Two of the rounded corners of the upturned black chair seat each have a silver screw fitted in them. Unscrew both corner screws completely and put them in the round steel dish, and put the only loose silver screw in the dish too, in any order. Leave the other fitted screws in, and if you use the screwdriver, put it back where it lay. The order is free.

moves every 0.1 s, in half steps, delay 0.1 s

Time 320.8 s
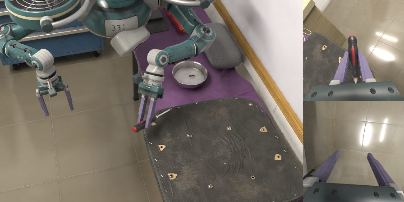C549 R415773471508599491404505473080e367719511 L492763448480574436422527557024e545726522

L415488509485538491500
L415490509485538491500
L418492509487538493500
L422494508487536493500
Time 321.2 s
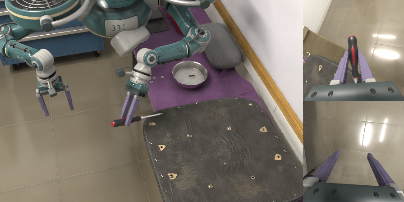C549 R415773471508599491404505473080e367719511 L474761450466570437443539573024e540725519

L435500508489530493500
L449506507492522496500
L469516507496512498500
L484522505499506498500
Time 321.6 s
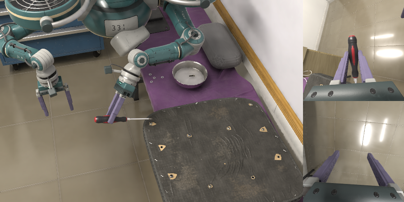C549 R415773471508599491404505473080e367719511 L461761451456567440461546580024e535725516

L494516502
hold
hold
hold
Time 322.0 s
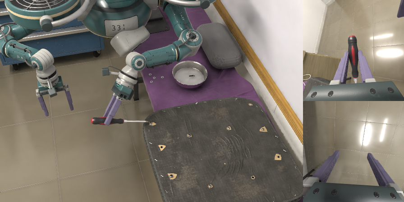C549 R415773471508599491404505473080e367719511 L459764452455567440463547580024e533727516

L507508502
L510514503498500501500
L508516501
L504514499
L503510498
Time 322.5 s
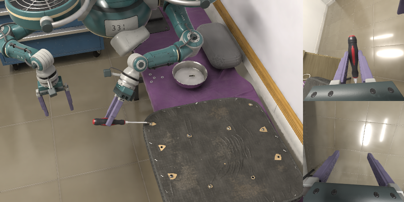C549 R415773471508599491404505473080e367719511 L460766452455566440463548580024e535728517

L502506496
hold
L500500497
hold
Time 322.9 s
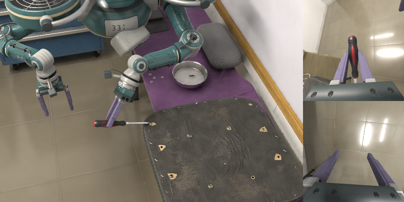C549 R415773471508599491404505473080e367719511 L461767451455567440463547580024e534728517

L500500497
hold
L499500496
L502500499
L501500502
